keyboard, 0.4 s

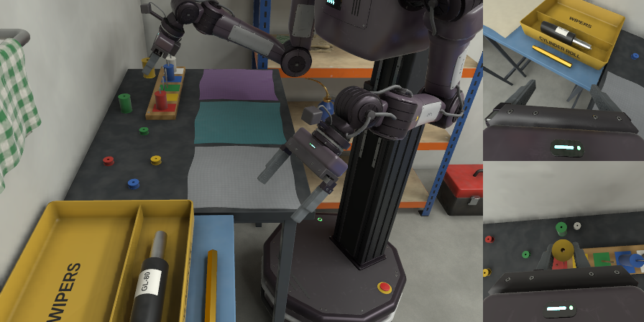R -270 481 1138, -58 82 -2, -4 0 100, 36. L 80 488 572, -63 71 -32, -45 0 89, 110. Base. Camera 1422, 1 58 81, 100 -1 0

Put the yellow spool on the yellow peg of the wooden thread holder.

R> d28 f7 w42 x3
